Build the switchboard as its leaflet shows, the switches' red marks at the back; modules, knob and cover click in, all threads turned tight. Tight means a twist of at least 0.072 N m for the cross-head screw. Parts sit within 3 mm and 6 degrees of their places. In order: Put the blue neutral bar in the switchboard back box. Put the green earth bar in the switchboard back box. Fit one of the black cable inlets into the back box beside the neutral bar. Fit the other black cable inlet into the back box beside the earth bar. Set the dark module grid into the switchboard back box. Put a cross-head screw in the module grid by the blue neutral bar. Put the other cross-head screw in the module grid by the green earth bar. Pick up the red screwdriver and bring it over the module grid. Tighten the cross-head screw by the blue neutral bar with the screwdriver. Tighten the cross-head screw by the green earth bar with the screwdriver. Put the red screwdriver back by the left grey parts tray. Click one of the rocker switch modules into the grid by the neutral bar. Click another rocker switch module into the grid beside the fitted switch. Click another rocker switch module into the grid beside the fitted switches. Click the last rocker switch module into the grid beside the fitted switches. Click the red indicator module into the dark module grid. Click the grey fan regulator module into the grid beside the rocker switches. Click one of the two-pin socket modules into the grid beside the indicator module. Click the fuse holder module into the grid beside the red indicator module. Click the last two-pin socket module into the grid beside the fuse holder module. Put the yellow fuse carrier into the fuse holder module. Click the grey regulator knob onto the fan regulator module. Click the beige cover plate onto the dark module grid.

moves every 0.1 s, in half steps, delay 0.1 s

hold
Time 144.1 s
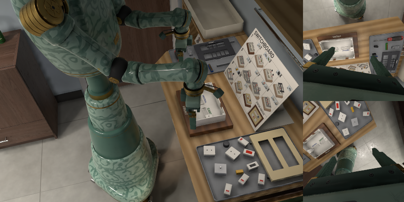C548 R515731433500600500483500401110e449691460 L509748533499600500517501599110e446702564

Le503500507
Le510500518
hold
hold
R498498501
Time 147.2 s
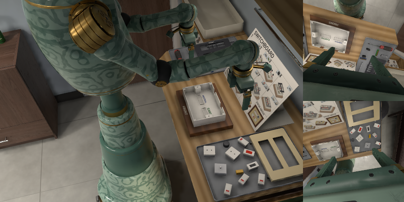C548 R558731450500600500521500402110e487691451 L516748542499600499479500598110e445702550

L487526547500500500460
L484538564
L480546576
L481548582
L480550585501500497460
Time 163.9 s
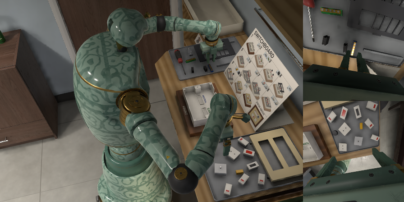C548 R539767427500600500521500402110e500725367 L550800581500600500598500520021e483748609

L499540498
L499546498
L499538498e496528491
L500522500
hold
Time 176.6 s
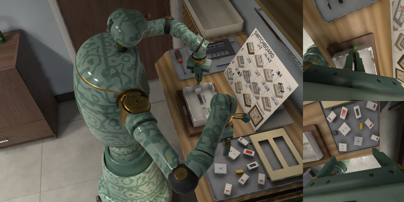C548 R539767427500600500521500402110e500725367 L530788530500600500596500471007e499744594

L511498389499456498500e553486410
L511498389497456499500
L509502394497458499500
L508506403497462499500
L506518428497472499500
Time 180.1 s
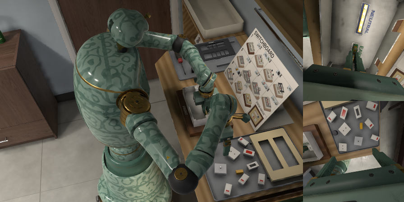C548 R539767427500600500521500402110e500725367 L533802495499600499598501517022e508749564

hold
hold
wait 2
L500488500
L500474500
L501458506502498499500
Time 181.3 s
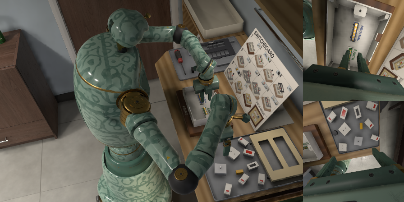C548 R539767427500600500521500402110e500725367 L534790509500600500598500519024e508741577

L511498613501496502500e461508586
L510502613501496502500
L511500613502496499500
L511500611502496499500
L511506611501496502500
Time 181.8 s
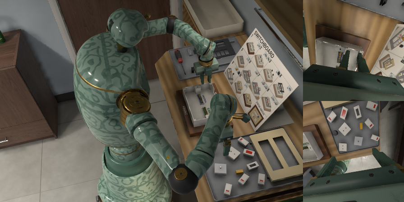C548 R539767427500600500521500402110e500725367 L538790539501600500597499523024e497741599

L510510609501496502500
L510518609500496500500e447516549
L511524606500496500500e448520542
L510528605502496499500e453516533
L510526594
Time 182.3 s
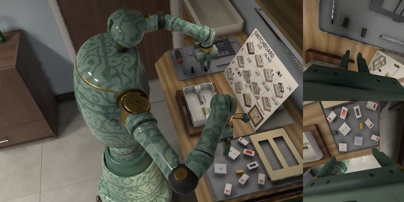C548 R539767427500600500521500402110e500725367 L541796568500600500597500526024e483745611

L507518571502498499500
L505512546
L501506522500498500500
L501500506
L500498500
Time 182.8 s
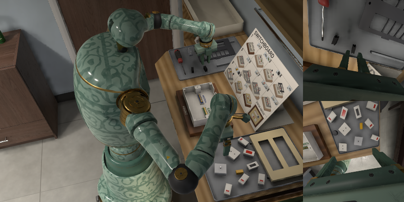C548 R539767427500600500521500402110e500725367 L542799579500600500596500528024e479746614

hold
L499502498
L499512498
L499526498
L499540498
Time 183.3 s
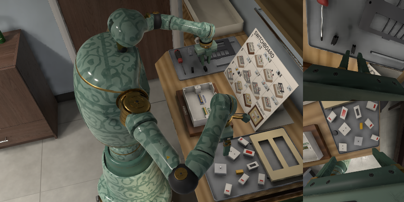C548 R539767427500600500521500402110e500725367 L542802579500600500596500528024e479747613

L499544498
L500534500
L500520500
L500510500
hold
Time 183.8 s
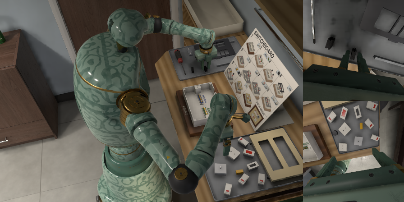C548 R539767427500600500521500402110e500725367 L542810579500600500596500528024e478751612

hold
hold
L498498501500500500476
hold
hold
hold
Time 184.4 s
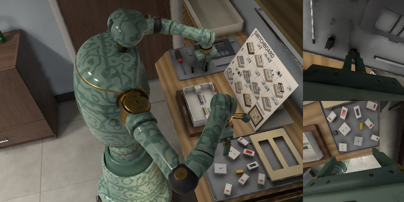C548 R539767427500600500521500402110e500725367 L542810579500600500596500528011e478751612

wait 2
L499488498
L499476498
L499460498
L498446496
L500442480500502500500
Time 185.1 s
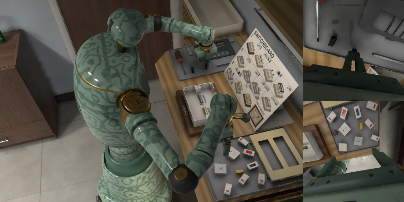C548 R539767427500600500521500402110e500725367 L542802578500600500596500528011e479747613

L502446460
L506456432500504500500
L508464412500504500500
L508470403500506500500
L507472401500506500500
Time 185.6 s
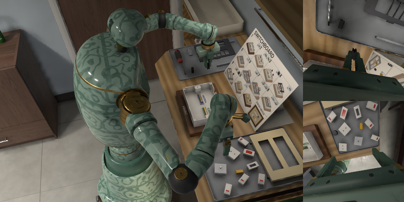C548 R539767427500600500521500402110e500725367 L544791560500600500597500524011e489742607

L507480399500504500500
L508486397500504500500e552498438
L510492396498506501500
L508498398498506501500
L505504411499504498500
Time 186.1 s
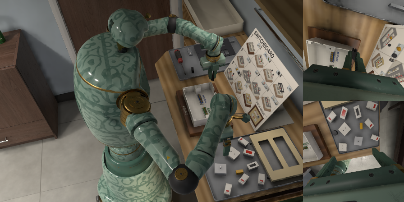C548 R539767427500600500521500402110e501725367 L546787532499600500598501519011e503740590

L504508429499504498500
L503508455
L502508480
L499506494
hold
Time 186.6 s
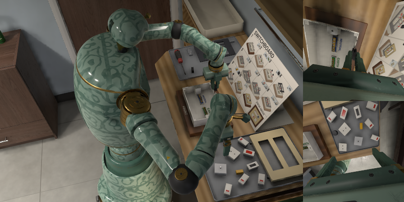C548 R539767427500600500521500402110e501725367 L547790522500600500598500518011e507741581

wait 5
L499498503
hold
hold
hold
L500502500
L500504500
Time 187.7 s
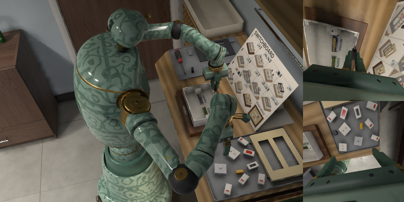C548 R539767427500600500521500402110e501725367 L547790522500600500598500518011e506741582

L500506500498502501500
L500506500
L500504500500500500500
L500504500
L500504500
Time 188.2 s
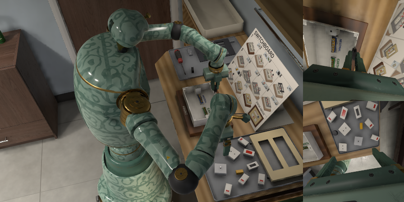C548 R539767427500600500521500402110e501725367 L547791522499600499599501517011e506742581

L498508501
L497510499
L497510499
L500510500
L500510500
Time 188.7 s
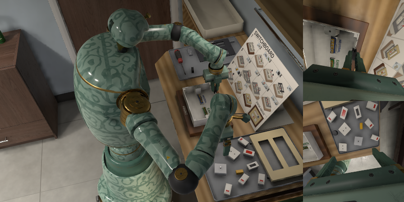C548 R539767427500600500521500402110e501725367 L547794522500600499599501517011e506744581

L498510501
L498508501
L498510501
L500510500
L499510498
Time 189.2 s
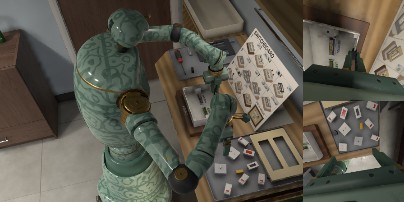C548 R539767427500600500521500402110e501725367 L547797522500600499599501517011e505746581

L497510499
L498508501
hold
hold
hold
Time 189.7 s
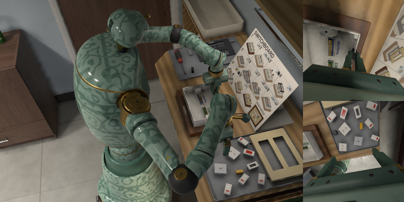C548 R539767427500600500521500402110e500725367 L547798522499600499599501517011e505747581

L500500500
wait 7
L500500500500500500513
hold
hold
hold
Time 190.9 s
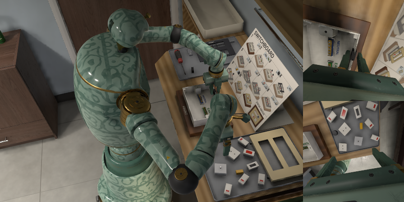C548 R539767427500600500521500402110e501725367 L547798522499600499599501517024e505747581

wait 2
L498490501
L496478502
L495464509
L492456521502502499500
L481466547502504499500
L470484572500506500500
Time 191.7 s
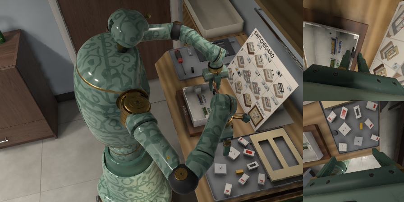C548 R539767427500600500521500402110e500725367 L546790525500600500599500516024e504741586

L463500590500508500500
L458510599501508502500
L455516602501508502500e430518580
L456520604499508503500
L457524603501510502500
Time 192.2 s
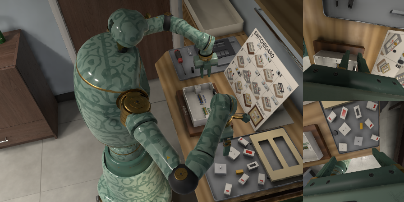C548 R539767427500600500521500402110e500725367 L536792550501600500600499509024e488744608

L458526601501510502500
L459526596501508502500
L462524588500506500500
L472518566500506500500
L483512542
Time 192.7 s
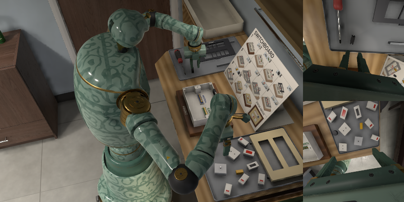C548 R539767427500600500521500402110e500725367 L525798575500600499600500502024e468745621

L493506518
hold
hold
L499512498
L499526498501500502500
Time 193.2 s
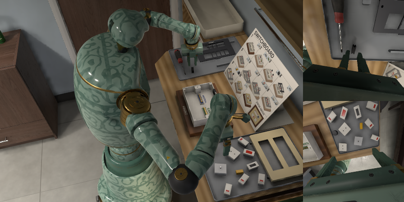C548 R539767427500600500521500402110e501725367 L524800579500600500600500501024e466745622

L499538498
L500540500500502500500
L498532501
L498518501
L500508500
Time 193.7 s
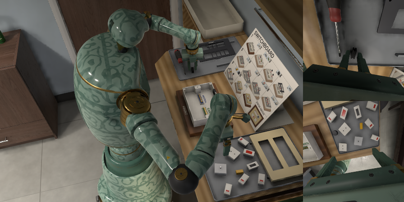C548 R539767427500600500521500402110e501725367 L524809579499600500600501500024e466749620

hold
hold
hold
L498498501500500500476
hold
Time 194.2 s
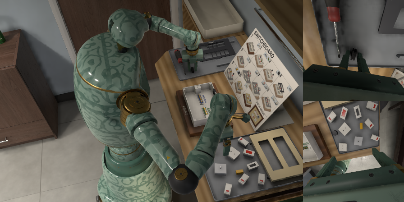C548 R539767427500600500521500402110e501725367 L524809579499600500600501500011e466749620

hold
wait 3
L499488498
L499476498
L501458497
L502444495
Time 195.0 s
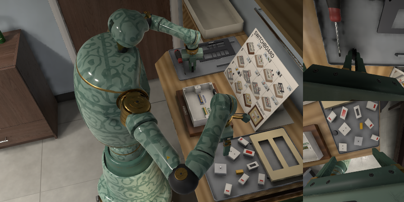C548 R539767427500600500521500402110e501725367 L524806578499600500600501500011e466747621

L507440475502498499500
L514446452502496499500
L525456426500496500500
L531466410498494501500
L533470401500494500500
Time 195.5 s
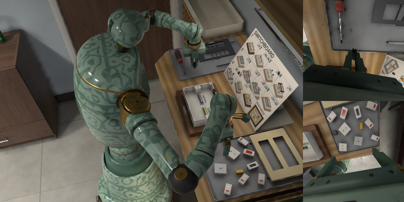C548 R539767427500600500521500402110e501725367 L528792566500600500600500502011e479742615

L533474399500494500500e580494437
L534480398499494498500
L534488398499494498500
L534494396499494498500
L534498396499494498500
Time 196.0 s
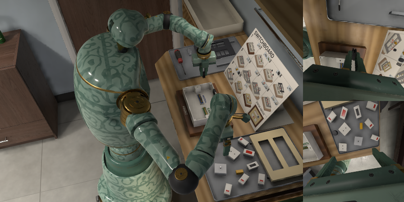C548 R539767427500600500521500402110e501725367 L537787539499600501600501508011e499739596

L536500395499494498500
L536500395497494499500e544502405
L536498395497494499500e537504399
L534500398499494498500
L530504409498494496500
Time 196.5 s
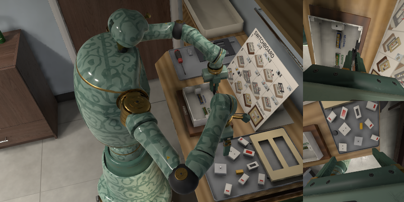C548 R539767427500600500521500402110e501725367 L547787511499600501599501514011e511738570

L525508426498494496500
L515510454
L508510477
L503506492
hold
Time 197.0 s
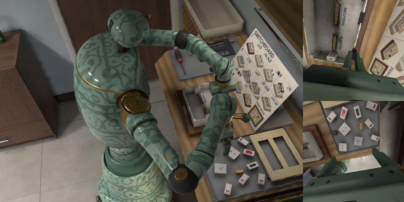C548 R539767427500600500521500402110e501725367 L551790497500600500598500517011e512739558

hold
hold
L499502503498500501500
L497504503
L499506503
hold
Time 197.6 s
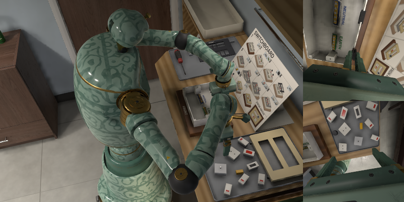C548 R539767427500600500521500402110e500725367 L551790497500600499598500517011e512740558

L500504500
L498504501
L498508501
L498508501
L500510500
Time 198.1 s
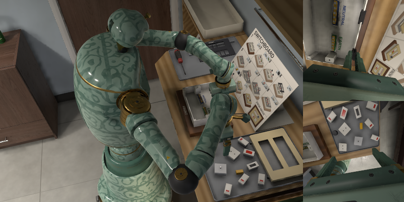C548 R539767427500600500521500402110e500725367 L551792497500600499598500517011e512741558

L500510500
L498510501
L498510501
L500510500
L500510500
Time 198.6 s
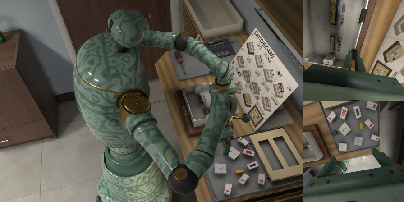C548 R539767427500600500521500402110e501725367 L551795497500600499598500517011e511743558

L498510501
L498510501
L498510501
L500508500
L500504500
